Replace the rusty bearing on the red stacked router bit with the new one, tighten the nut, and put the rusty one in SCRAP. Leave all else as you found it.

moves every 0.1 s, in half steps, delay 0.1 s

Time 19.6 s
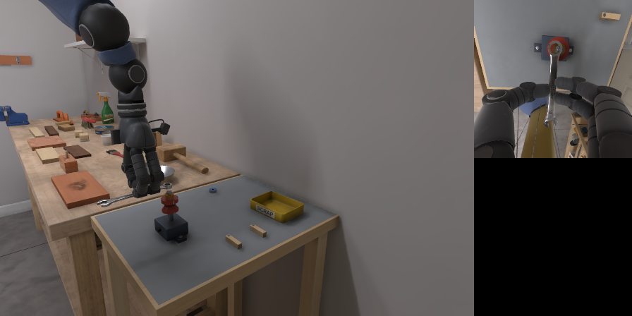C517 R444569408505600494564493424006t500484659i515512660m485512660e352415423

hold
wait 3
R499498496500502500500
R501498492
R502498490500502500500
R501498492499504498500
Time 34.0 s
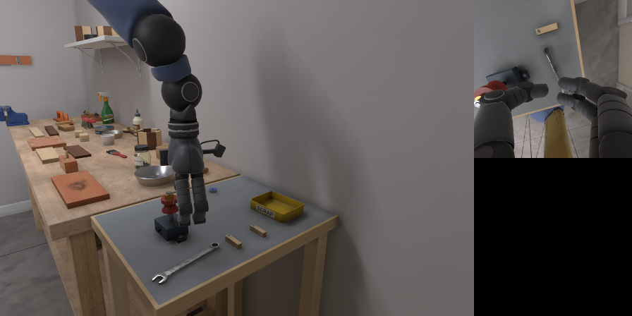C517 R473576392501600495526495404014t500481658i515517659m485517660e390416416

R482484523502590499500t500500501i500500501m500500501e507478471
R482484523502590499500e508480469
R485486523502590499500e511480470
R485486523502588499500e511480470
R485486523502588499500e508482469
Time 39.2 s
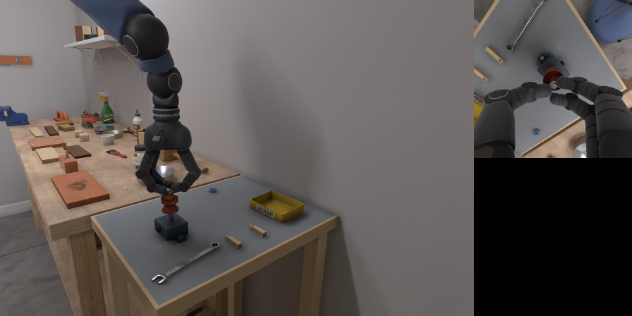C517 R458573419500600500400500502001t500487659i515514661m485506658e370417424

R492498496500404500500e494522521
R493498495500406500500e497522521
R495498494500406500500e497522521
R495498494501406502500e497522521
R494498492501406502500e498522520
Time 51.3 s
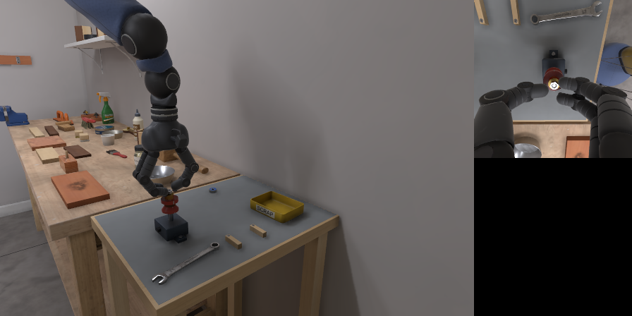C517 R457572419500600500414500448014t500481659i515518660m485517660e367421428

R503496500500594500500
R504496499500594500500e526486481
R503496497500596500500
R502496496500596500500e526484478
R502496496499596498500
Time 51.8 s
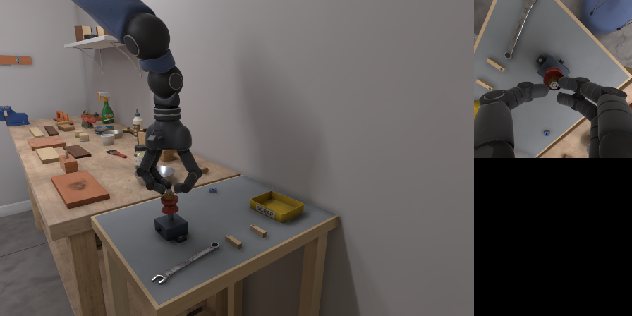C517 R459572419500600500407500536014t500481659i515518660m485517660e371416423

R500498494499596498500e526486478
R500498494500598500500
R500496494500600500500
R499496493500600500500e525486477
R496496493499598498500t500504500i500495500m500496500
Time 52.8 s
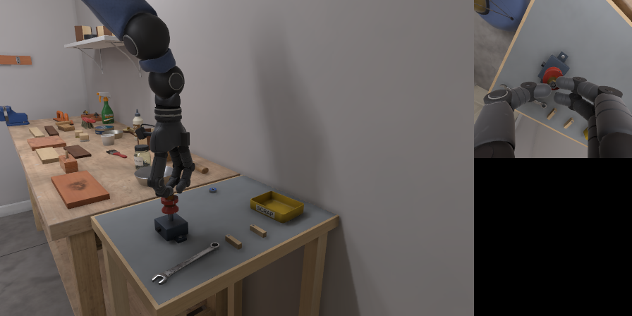C517 R460572416499600500534500594004t500485659i515513661m485511660e379407410

R497498500t500501499i500497498m500500499
Rt500504498i500495498m500500499
Rt500507497i500494498m500499498
R497496497502494499500t500505498
R497496500502470499500t500505497
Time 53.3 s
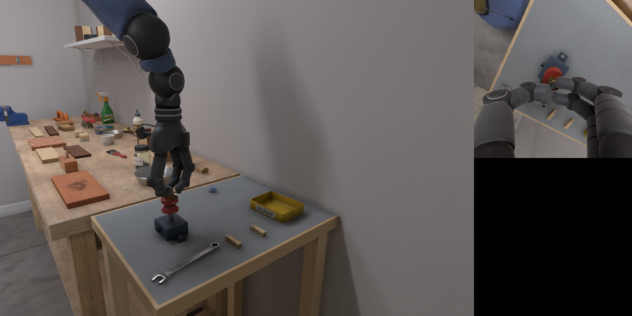C517 R460572416499600500533500594003t500485659i515513661m485509659e380407410

R498498501500442500500t500505497i500493497
R498498504500418500500i500492496m500498499e496520527
R498498504500406500500t500506497
R498498504500402500500
R497498505500400500500m500499500e492524531
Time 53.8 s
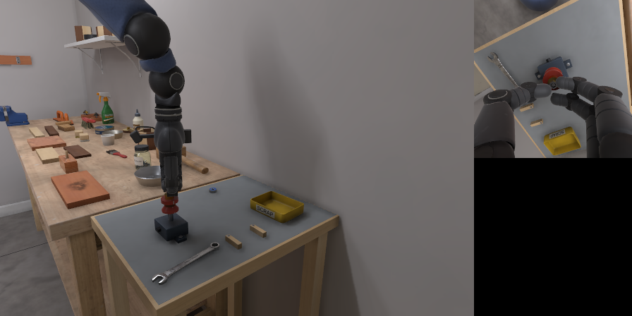C517 R460572418499600500468500595002t500486659i515514661m485507658e376410415

R495498504502400499500
R494498502502404499500e492522525
R494498502500404500500
R493498501500404500500
R493498501500404500500e494522524
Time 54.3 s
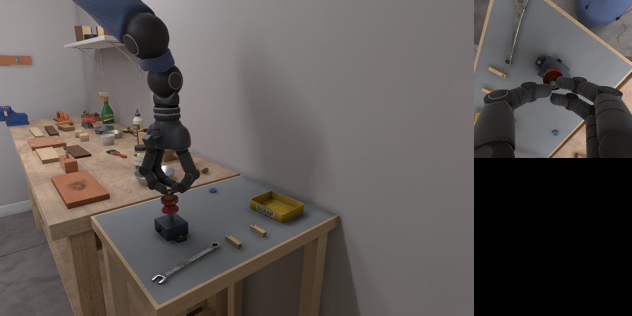C517 R459572419500600500405500531001t500486659i515514661m485506658e371415422

R493498498500404500500
R493498498500404500500
R492498496500404500500e495522522
R493498495501406502500e499518517
R493498495501404502500e497520518
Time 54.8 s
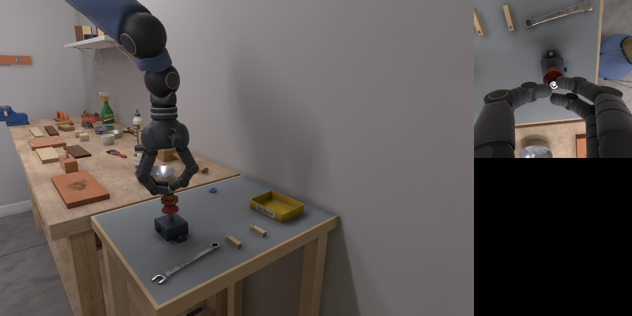C517 R457572419500600500417500444001t500486659i515514661m485506658e367420428

R495498494500404500500e496522519
R496498493502404499500e498520520
R496498493502404499500e500520518
R498498491500404500500e503522519
R498498491500404500500e504522517
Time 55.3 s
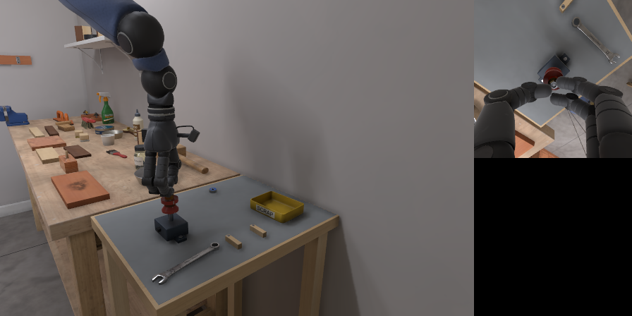C517 R456572418500600500493500400001t500486659i515514661m485506658e364425432

R499498493500406500500e504522517
R501498492500406500500t500505497i500490495
R501498492500404500500e509522516
R502498493500404500500
R502498493500404500500e509520514
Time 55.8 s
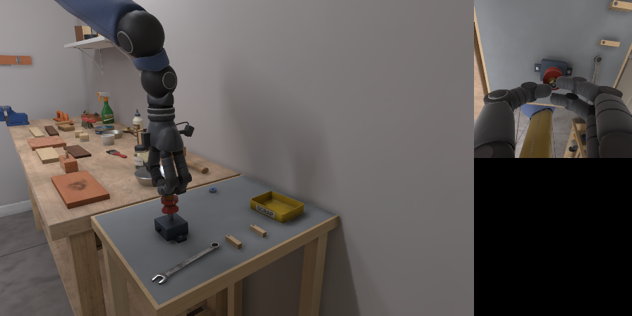C517 R456572416500600500574500433001t500486659i515514661m485506658e363430436

R502498496500404500500
R503498497500404500500
R503498497500406500500t500504498i500492496e512522514
R503498497500414500500t500501499i500497498
R502498499500426500500t500499500i500501500m500501500
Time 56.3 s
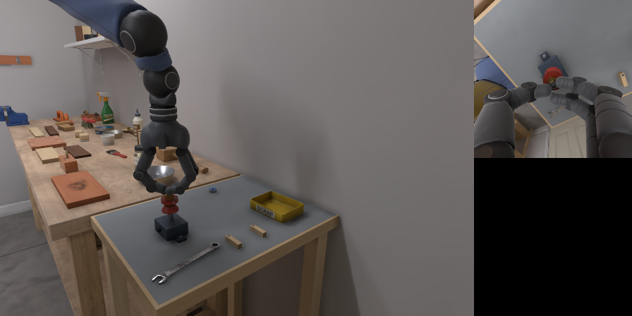C517 R458572416500600500599500515001t500486659i515514661m485506658e363435440

R499498498500454500500t500498500i500502500m500502500
Rt500496500i500504500m500504500e510502499
Rt500495500i500505500m500505500
R499496498500500500500t500497500m500508501
Ri500501499m500507502
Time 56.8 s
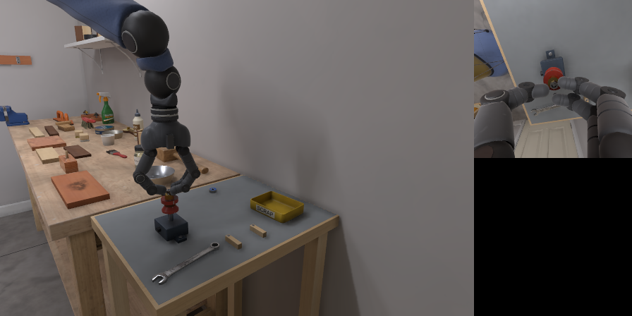C517 R458572415500600500591500542010t500482659i515518661m485510658e363436441

Rm500506502
R496498498500504500500i500499499
R496498498500528500500
R495496497500556500500i500499500
R493496498500576500500e505488490
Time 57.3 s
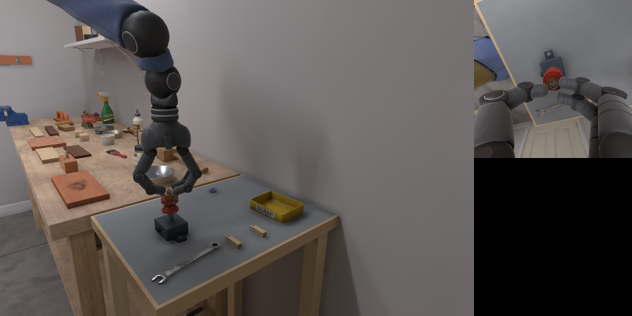C517 R458572415500600500598500522014t500481659i515518660m485517660e363436441

R492496499500588500500
R490496501500594500500e505484488
R493496501499594498500e505484488
R494498502499594498500
R494498502500596500500e508488491
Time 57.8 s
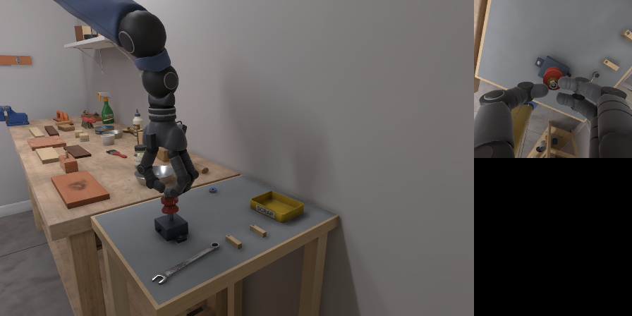C517 R457572416500600500585500447014t500481659i515517660m485517660e363431437

R494498502500596500500
R495496504500594500500e510484487
R497496505499594498500
R497496505499594498500e510484487
R498498504500596500500
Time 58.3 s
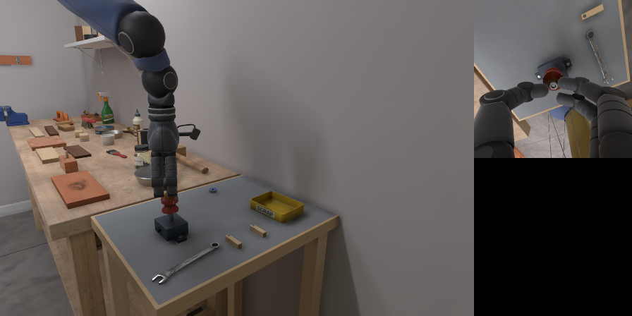C517 R456572417500600500511500401014t500481659i515517660m485517660e363427434

R500496503500596500500
R500496503499594498500e512488487
R501496504499594498500
R501496504502594499500
R503496503502596499500e521486482
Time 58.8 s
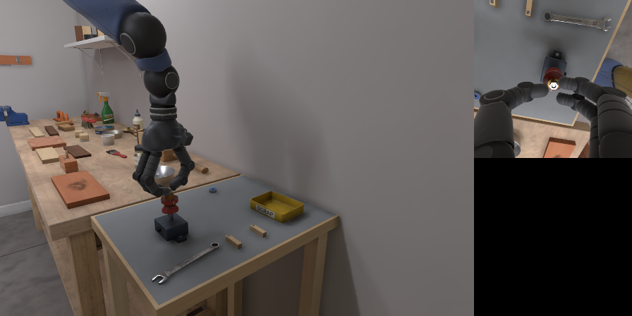C517 R457572418500600500429500429014t500481659i515517660m485517660e366422430

R503496500500596500500
R504496499500596500500e524486482
R503496500499594498500e523486481
R503496497499594498500
R502498496500596500500
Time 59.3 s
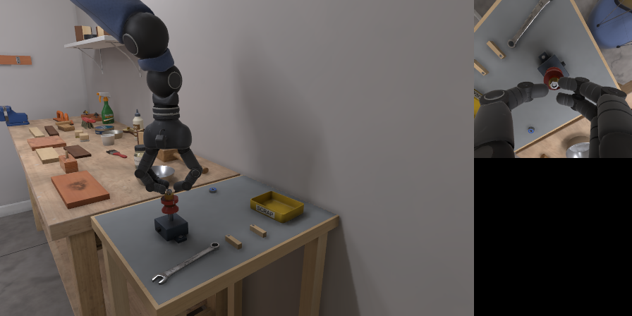C517 R458572419500600500401500512014t500481659i515517660m485517660e370417424

R502496496500596500500e529486478
R503496495500598500500
R500498494500600500500e528484477
R500496494499600498500
R499496493499600498500e523486475
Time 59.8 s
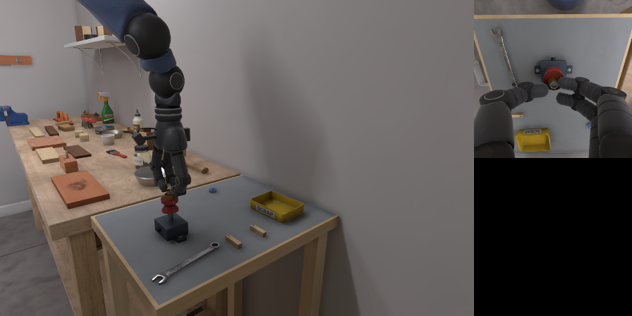C517 R460572418500600500450500587014t500481659i515517660m485517660e375412418

R496498493500598500500t500504500i500497500m500497500
R498496494500588500500t500505500i500495500m500496500
R496496495500574500500t500505500i500495500m500496500
R497496497500544500500t500504500i500495500m500496500
R497496497500516500500t500499500i500499500m500496501
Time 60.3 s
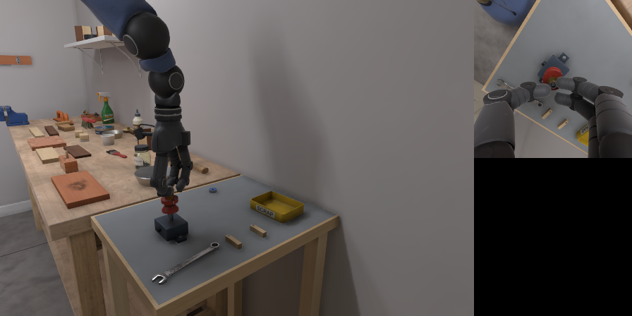C517 R460572417499600500529500596005t500485659i515514661m485513660e379408411

Ri500500499m500496500
Ri500500499m500495500
Rt500502499i500497499m500500499
Rt500504498i500496499m500500499
R497498500500496500500
R497498500500472500500t500504498i500496498m500499499e506506508
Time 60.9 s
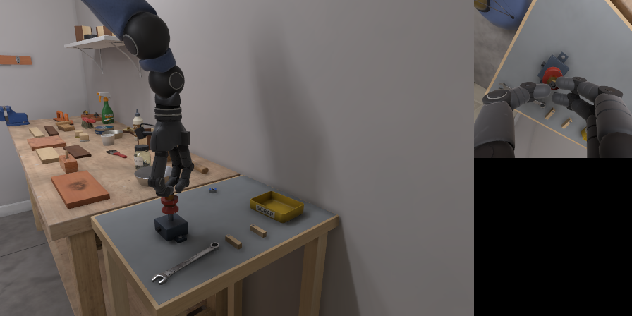C517 R460572417499600500530500595004t500485659i515513660m485509659e379408411

R498498501502444499500i500495498
R498498504502422499500t500505498
R498498504500408500500i500494497m500498499e493522529
R497498505500402500500t500505497i500493497
R495498504500400500500t500506497m500498499e490522529
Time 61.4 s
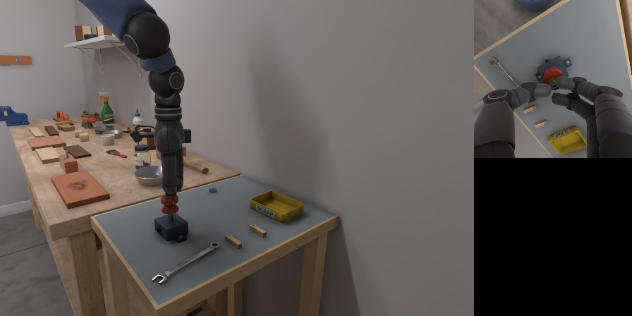C517 R460572417500600500475500597003t500486659i515514661m485508658e376410415

R495498504500400500500
R494498502500400500500
R493498501502402499500e491522526
R493498501502404499500
R492498499500404500500
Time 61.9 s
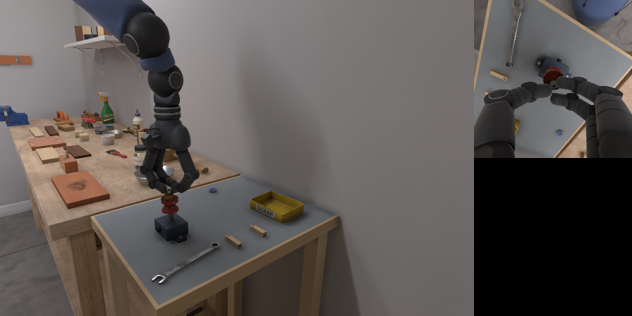C517 R459572419500600500407500537001t500487659i515514661m485507658e371415422

R492498499500404500500i500491496e492522522
R492498496500406500500
R493498495501406502500
R493498495500404500500e497520521
R493498495500404500500e497518518
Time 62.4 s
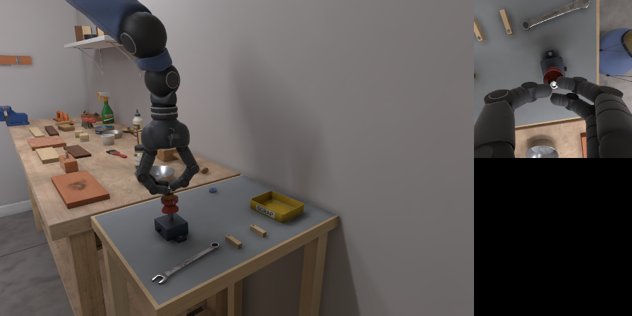C517 R457572419500600500413500450001t500487659i515515661m485507658e367421428

R494498492500406500500e498522520
R494498492500406500500e500522518
R496498493500406500500e501522517
R498498491501404502500e503522519
R498498491501404502500e504522517
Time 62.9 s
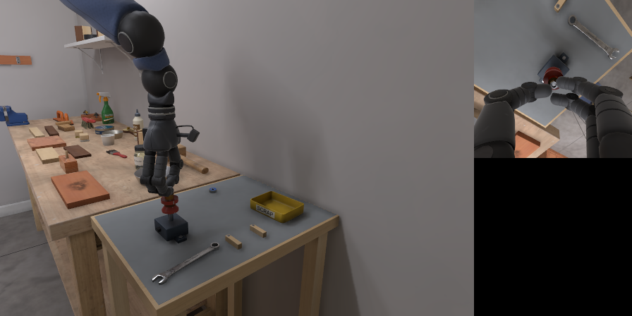C517 R456572418500600500494500400001t500487659i515514661m485507658e363426433

R499498493500406500500e504520517
R501498492500406500500
R502498493500406500500e509522516
R502498493500406500500
R503498495501406502500e510522515
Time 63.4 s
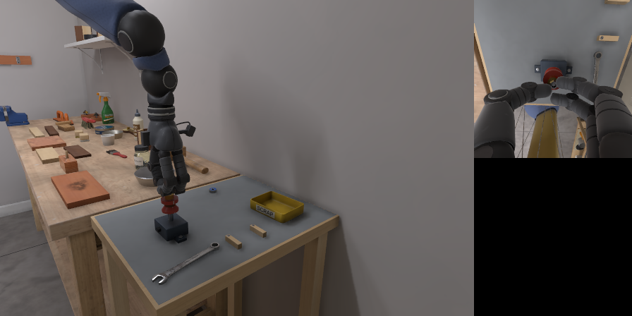C517 R456572416500600500568500427001t500486659i515514661m485507658e363430436

R503498495501404502500e512520514
R502498496500404500500
R503498497500406500500t500504497i500493496e507522515
R502498499500416500500t500502499i500497499
R502498499500428500500t500499500i500501500m500501500e511516509
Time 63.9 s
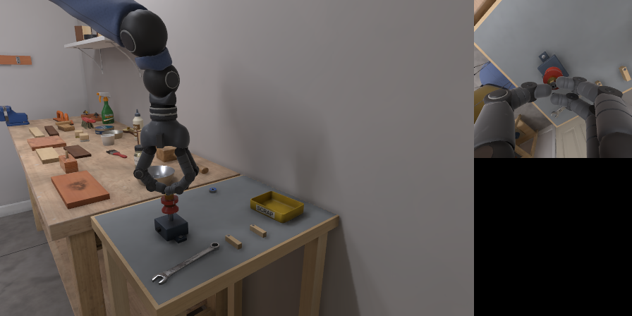C517 R458571416500600500600500508002t500486659i515514661m485507658e362435440

R500498500500454500500t500498500i500502500m500502500
R499498498t500496500i500504500m500504500
Rt500495500i500505500m500505500
Rm500508501
Rt500498500i500501499m500507502
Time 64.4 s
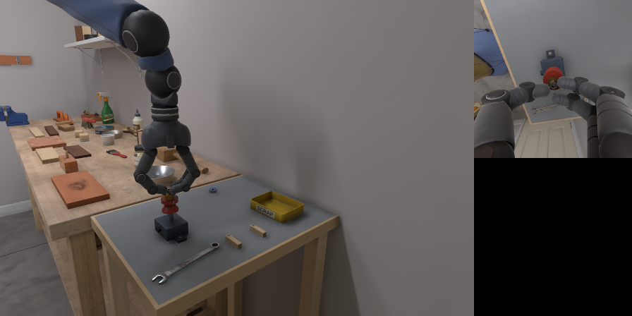C517 R458572416500600500591500542008t500483659i515517661m485510658e363436441

Ri500499499
R497496500500504500500
R496498498500526500500m500502501
R495498497500554500500
R493496498502576499500e507486489
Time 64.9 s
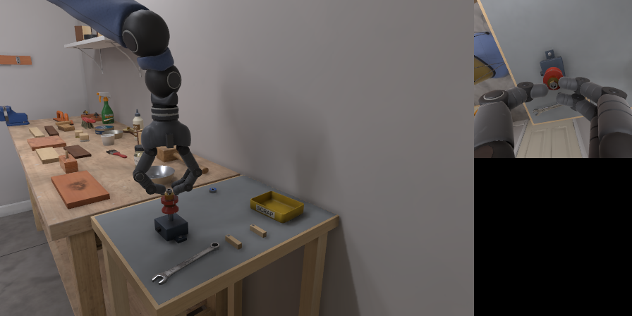C517 R458572416500600500594500534014t500481659i515518660m485517659e363436441

R492496499502590499500
R490496501500594500500e505484488
R493498501500596500500e507486489
R494496502500596500500
R494496502500594500500e507486489
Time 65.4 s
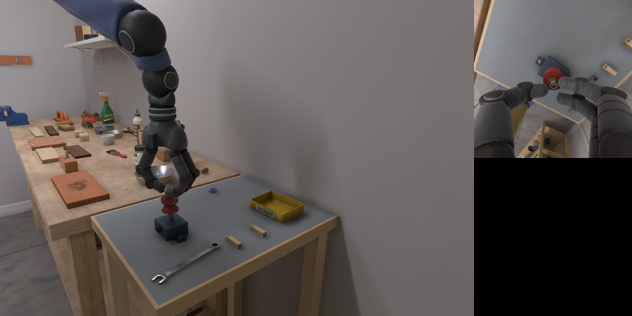C517 R457572416500600501589500455015t500481659i515518660m485517660e363432437

R494498502499594498500
R494498502499596498500e508486488
R497496505500596500500
R497496505500596500500e514484486
R498498504500594500500
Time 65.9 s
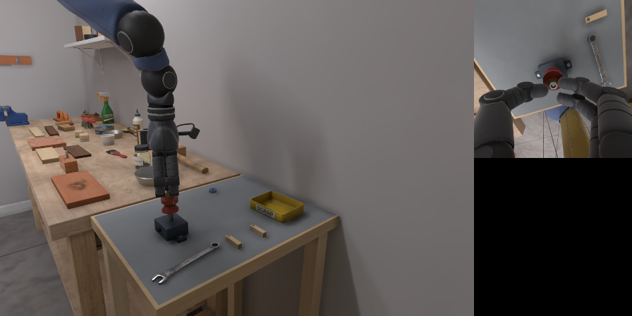C517 R456572417500600500519500402015t500481659i515518660m485517660e363427434

R498496504500594500500e514486486
R500496503499596498500
R503496503499596498500e515488487
R501496504500596500500
R503496503500594500500e521484482
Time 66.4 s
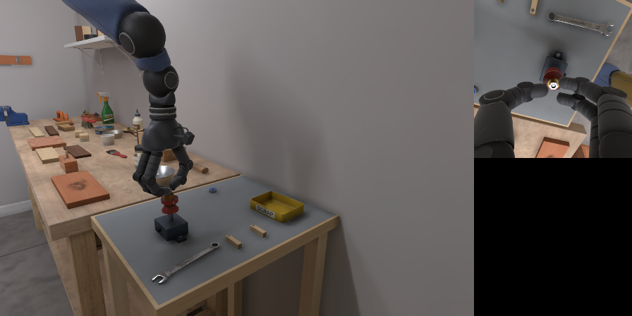C517 R457572418500600500435500424015t500481659i515518660m485517660e365422430

R503498500499594498500
R503496500499594498500e521486482
R503496500500596500500
R503496497502596499500
R503498495499594498500e524488482
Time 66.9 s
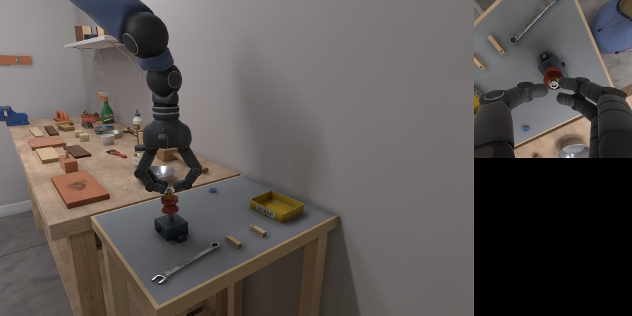C517 R458572419500600500400500504015t500481659i515518660m485517660e370417424

R502496496500596500500
R503496495500600500500
R500498494500600500500e526486478
R500496494499600498500
R499496493499600498500e523484475
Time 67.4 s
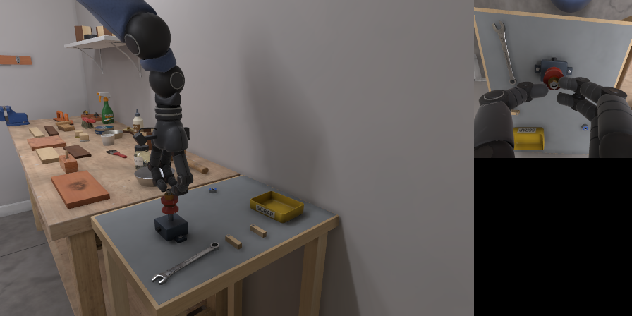C517 R460572418499600500443500582015t500481659i515518660m485517660e375412418

R496496493500598500500t500504500i500496500m500497500
R498496494500588500500t500505500i500495500m500495500
R498496494500574500500t500505500i500495500
R497496497500544500500t500504500i500495500m500495500
R496496498500516500500t500501500i500499500m500495500
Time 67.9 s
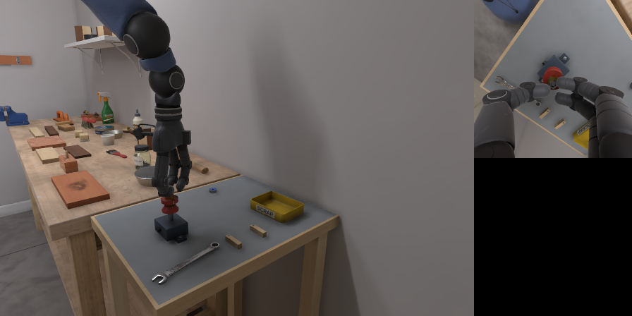C517 R460572417499600500524500597007t500485659i515514660m485514660e378408411

Rt500499499i500500499m500495500
Rt500500499i500499499m500498500
Rt500502498i500497498m500500499
Rt500504499i500496499m500500499
R499498498499496498500e508502501
R499498498502474499500t500504498i500496498m500499499e505506506
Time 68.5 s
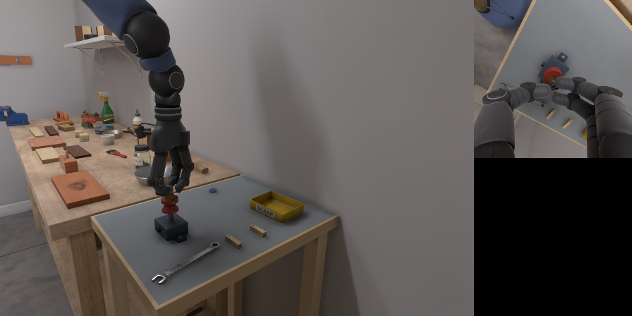C517 R460572417499600500531500595004t500485658i515513660m485509659e379407411

R498498501502446499500t500504498i500495498
R498498504500422500500t500505497i500494497m500498499e496520527
R497498505500406500500i500493497
R497498505500400500500m500498499e493524529
R495498504500400500500t500506497i500492497
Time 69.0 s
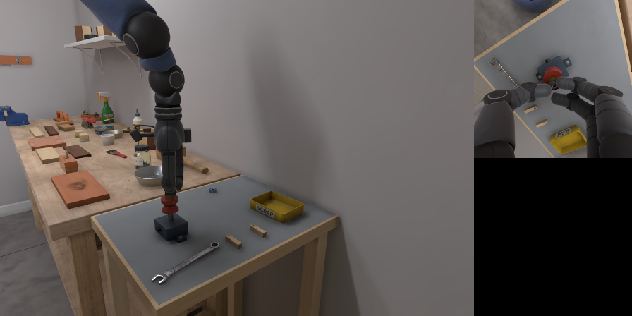C517 R460572417500600500476500597002t500486658i515514661m485508658e376410415

R495498504500400500500
R494498502500400500500e492524528
R494498502502402499500
R493498501502404499500
R492498499500404500500e493522526
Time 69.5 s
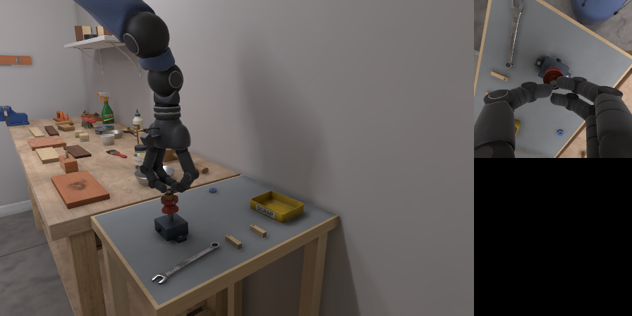C517 R459571419500600500408500538001t500486659i515514661m485507658e371415422

R492498499500404500500
R493498498500404500500e497522521
R492498496500404500500
R493498495500406500500e497522521
R493498495500404500500e497520518
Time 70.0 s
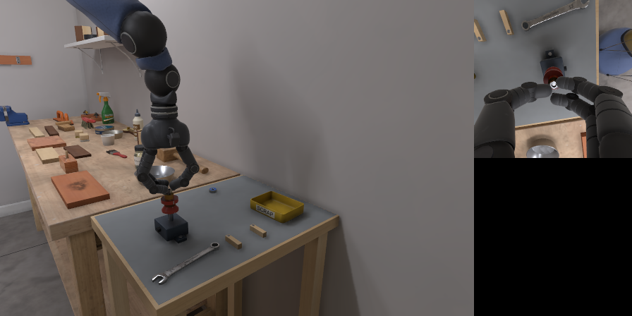C517 R457571419500600500413500451001t500487659i515514661m485507658e366420428

R495498494500404500500e500522518
R496498493501406502500e501524520
R496498493501406502500e503522519
R498498491502404499500e500522518
R498498491502404499500i500491495m500499500e501520517
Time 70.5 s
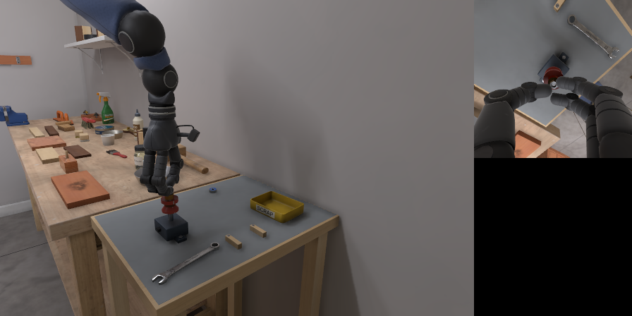C517 R456571418500600500485500401001t500487659i515514661m485507658e364425432

R499498493500406500500e506520516
R501498492500406500500
R501498492500404500500e507522518
R502498493500404500500
R502498496500404500500e510522515
